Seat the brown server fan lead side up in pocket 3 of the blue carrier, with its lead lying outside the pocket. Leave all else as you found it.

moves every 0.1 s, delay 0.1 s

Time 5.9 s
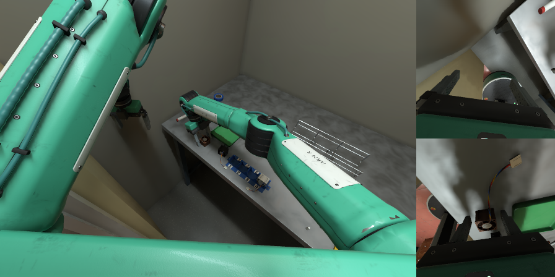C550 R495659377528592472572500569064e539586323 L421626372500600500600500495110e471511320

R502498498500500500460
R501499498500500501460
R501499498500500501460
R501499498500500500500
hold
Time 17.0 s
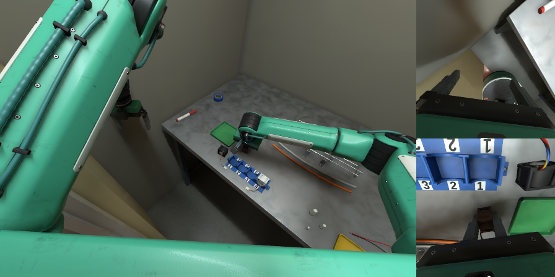C550 R544658365514597522415500552028e617587309 L421626372500600500600500495110e470511321

hold
hold
hold
R500489498500501500500
R500478496500502500500
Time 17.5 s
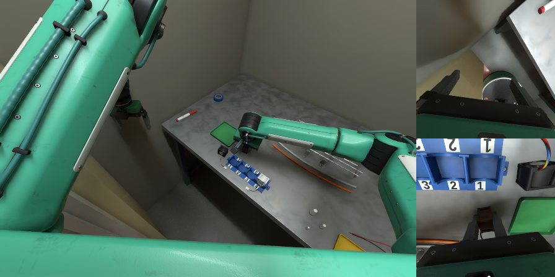C550 R544657365514597522415500552028e617587308 L421626372500600500600500495110e470511321

R500468491500505500500
R500465487500509500500
R500469485500513500500
R501477484500516500500
R501486486500518500500
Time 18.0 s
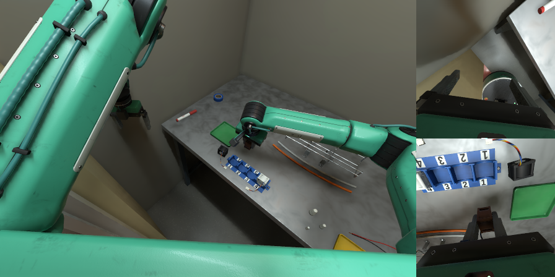C550 R544642359516597520424499565028e619582309 L421626372500600500600500495110e470511321

R500494488499518500500
R500498490499518499500
R501499491500519499500
R501499490500519500500
R500499490500519500500
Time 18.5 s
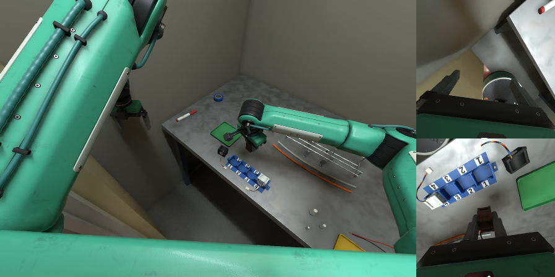C550 R545640354523597513451500587028e618583309 L421626372500600500600500495110e470511321

R500499490500518500500
R500499490500518500500e498496503
R500499490500518500500e498490505
R500498491500519500500e498493504
R500499490500519500500e499493503
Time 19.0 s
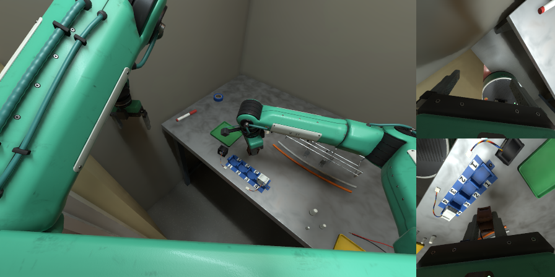C550 R545639349525597504483500599028e617582310 L421626372500600500600500495110e470511321

R500499490500518500500e499492503
R500499490500518500500e499495502
R500499490500518500500e499495502
R500499490500519500500e500492502
R500499490500519500500e501494501
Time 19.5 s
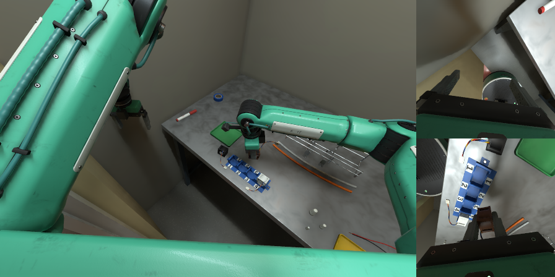C550 R545639344526597495518500598028e617579311 L421626372500600500600500495110e470511321

R499499490500518500500
R499499490500519500500
R500500489500519500500
R500502488500518500500
R500505485499516500500
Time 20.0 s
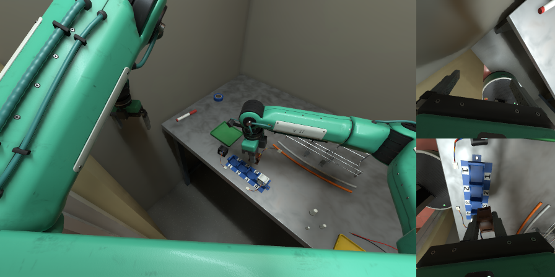C550 R546640339522597487551500586028e619579310 L421626372500600500600500495110e470511321

R500507483500515500500
R500508485500511500500
R500507488500508500500
R500503493
hold
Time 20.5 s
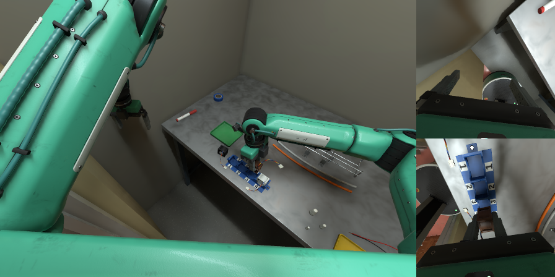C550 R546644332519597482568500573028e621583307 L421626372500600500600500495110e470511321

hold
hold
hold
hold
hold
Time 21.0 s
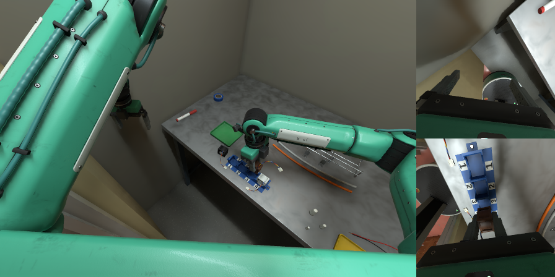C550 R546644332519597482568500573028e622583306 L421626372500600500600500495110e470511321

hold
hold
hold
hold
hold
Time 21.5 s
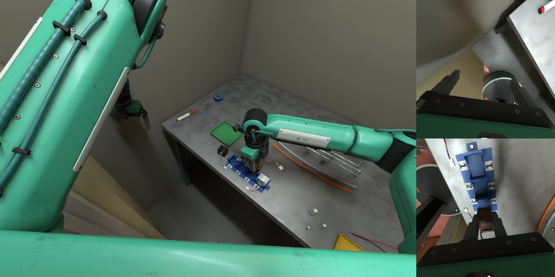C550 R546644332519597482568500573028e622583307 L421626372500600500600500495110e470511321

R499501498
R499503498
R499506498
R499508498
R499510498500501500500
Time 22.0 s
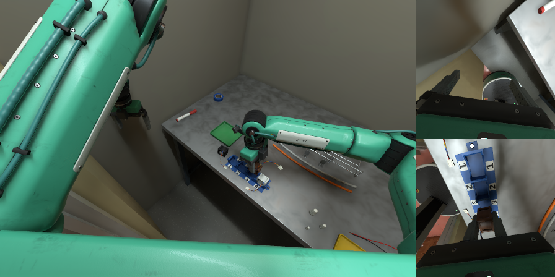C550 R546646332519597482568500573028e622584306 L421626372500600500600500495110e470511321

R500510498
R500508499
R500505499
R499504499
R499503499
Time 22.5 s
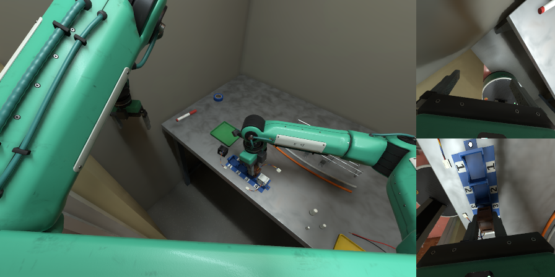C550 R546651331519597482569500573028e621586306 L421626372500600500600500495110e470511321

R499503499
R499503499
R500504499
R500502499
hold
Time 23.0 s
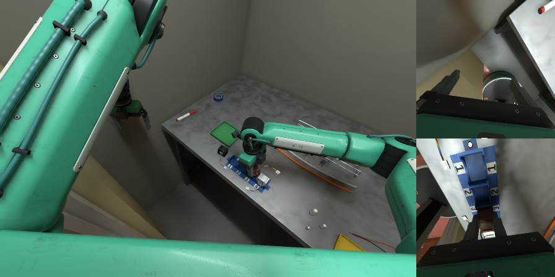C550 R546653331519597482569500573028e621587305 L421626372500600500600500495110e470511321

hold
hold
hold
hold
hold
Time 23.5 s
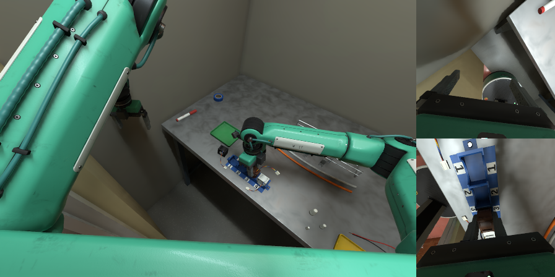C550 R546653331519597482569500573028e621587305 L421626372500600500600500495110e470511321

R500503499
R500506499
R500507499
R500507499
R499506499
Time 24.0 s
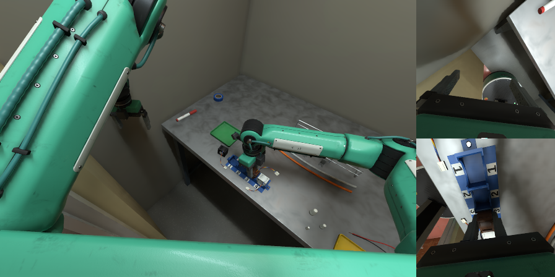C550 R546656331519597482569500572028e621588305 L421626372500600500600500495110e470511321

R499505499
hold
hold
hold
hold
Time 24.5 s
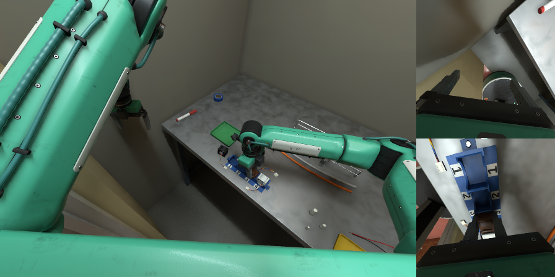C550 R546657332519597482569500573028e620589306 L421626372500600500600500495110e470511321

hold
R500503498500500500522
hold
R500502499
hold
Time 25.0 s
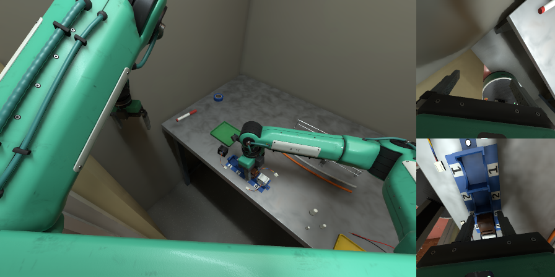C550 R546658331519596482569500573050e620589305 L421626372500600500600500495110e470511321

R499498499
hold
R499497499
R499493500
R498486501
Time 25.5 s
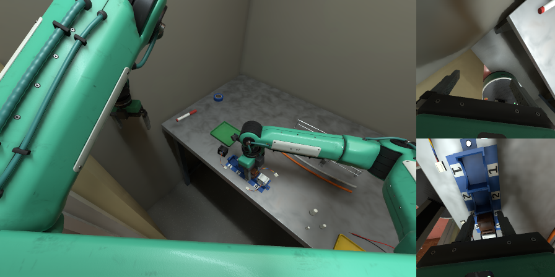C550 R545657331519597482569500573050e620589305 L421626372500600500600500495110e470511321

R496477502
R495468503
R495462503
R496462502e499476509
R497469501e500472509
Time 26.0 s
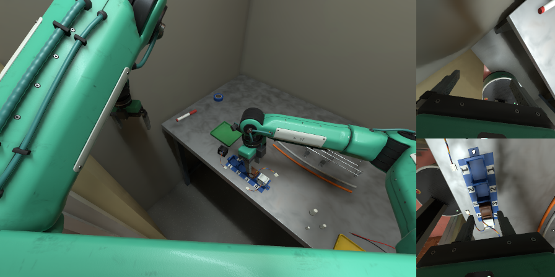C550 R544642333519597482569500573050e620584308 L421626372500600500600500495110e470511321

R498478500e500480506
R499488500500500500500e500490503
R500495499e500497501
hold
hold
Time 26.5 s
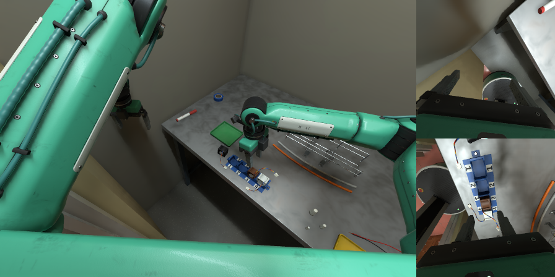C550 R543634333519597482569500573050e620575310 L421626372500600500600500495110e470511321

hold
hold
hold
hold
hold
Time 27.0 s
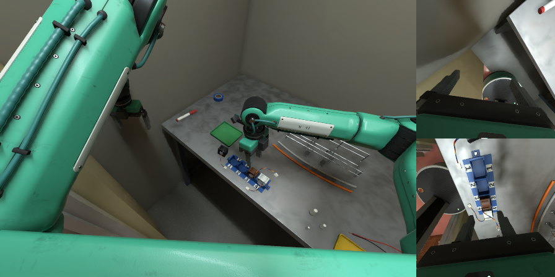C550 R543634333519597482569500573050e620575310 L421626372500600500600500495110e470511321

hold
hold
hold
hold
hold
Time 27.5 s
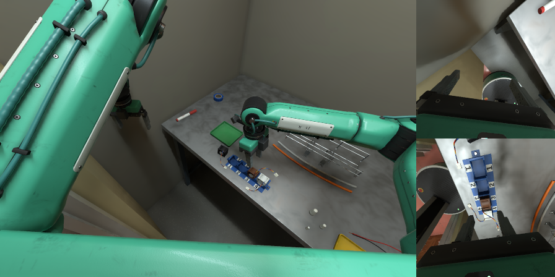C550 R543634333519597482569500573050e620575310 L421626372500600500600500495110e470511321

done
